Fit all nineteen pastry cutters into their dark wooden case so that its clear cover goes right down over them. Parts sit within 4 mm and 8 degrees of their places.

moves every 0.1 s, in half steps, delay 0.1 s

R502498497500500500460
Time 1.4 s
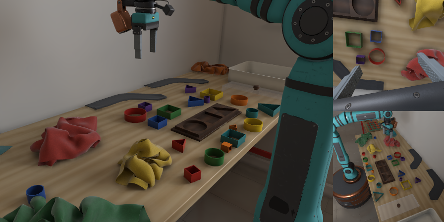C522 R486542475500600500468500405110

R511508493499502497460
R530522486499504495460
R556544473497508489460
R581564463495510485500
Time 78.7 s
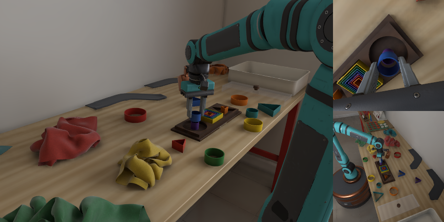C522 R531599479500600500407500464039

R501538498
R501542498
R501536498
R501526498
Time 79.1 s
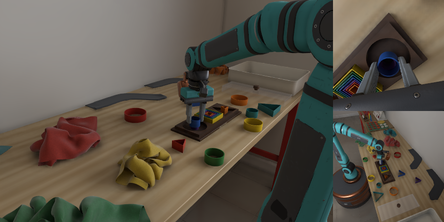C522 R531606480500600500407500464039

R501514498
hold
hold
R501500498499498502510
hold
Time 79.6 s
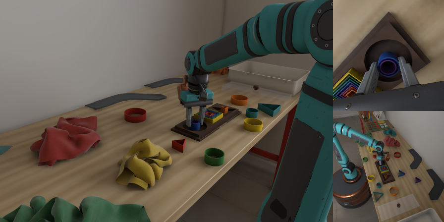C522 R531607480500600500407500464039

hold
hold
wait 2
R501492498
R501472498
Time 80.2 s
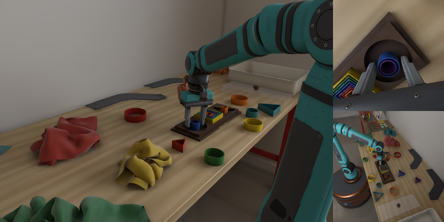C522 R531608480499600500407499463049

R504454500
R521452508500502500500
R543462522500504500500
R572472539500506500500
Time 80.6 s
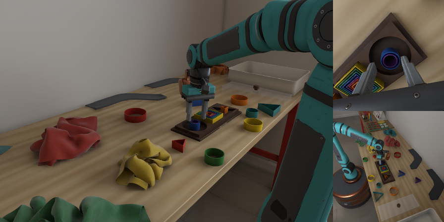C522 R534600481499600500407499464049

R594478553501508498513
R608482561501508498500
R613488564501508498500
R613490564500508500500
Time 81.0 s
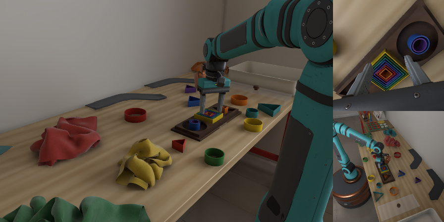C522 R552597492499600500405499468062

R614494563501508498500
R614498563501510498500
R614502563501510498500
R615506566501508498500
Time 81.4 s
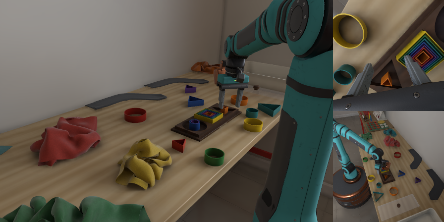C522 R571597503499600500403499474062

R611508563501508498500
R603510558501508498500
R587512549
R567514536501504498500
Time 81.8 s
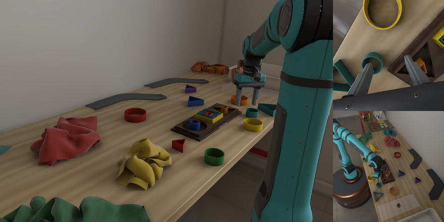C522 R590599514499600500402499479062

R548512525
R528508512501502498500
hold
R503500499
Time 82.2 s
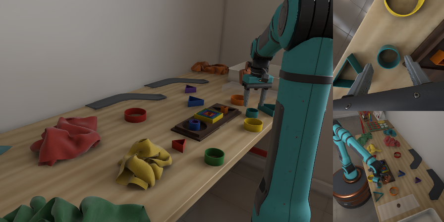C522 R596601517499600500402499480062

hold
hold
R499510497
R499522495500500500497
R500532496
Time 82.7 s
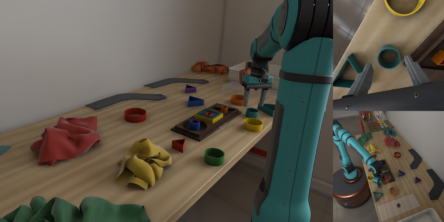C522 R596602517500600500402500480062

R499532497500500500497
R501526498
R501520498500500500497
R501512498
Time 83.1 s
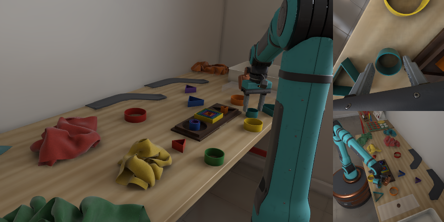C522 R596608517500600500402500480054

R501506498500500500497
hold
R501498498500500500497
hold
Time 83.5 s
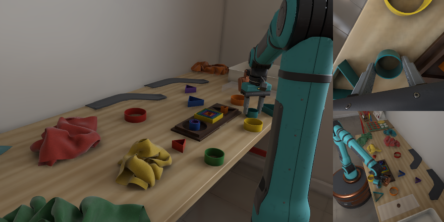C522 R596610517500600500402500480049

R501496498500500500497
R501482498
R498468496
R481456486
R460454473
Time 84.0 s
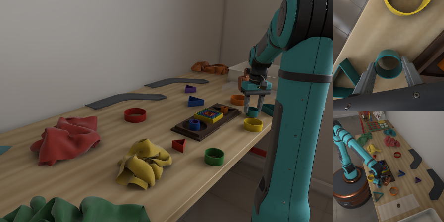C522 R595606517500600499402500480048

R431460455
R411466443
R394474435
R391476433
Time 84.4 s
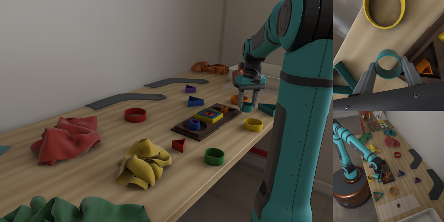C522 R583600509500600500402500480048

R389482432
R391486433
R389490432
R389492432
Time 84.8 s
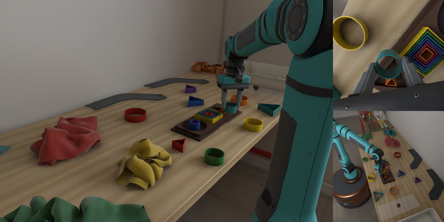C522 R563597498501600500402501480048

R389494432
R393496434
R401500439
R415504448
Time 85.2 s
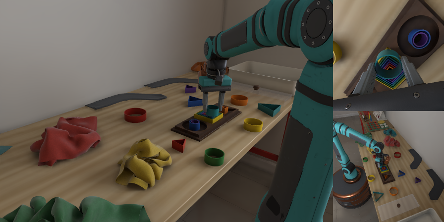C522 R543597486501600500402501480048

R435506460
R454508472
R474506484
R489502491
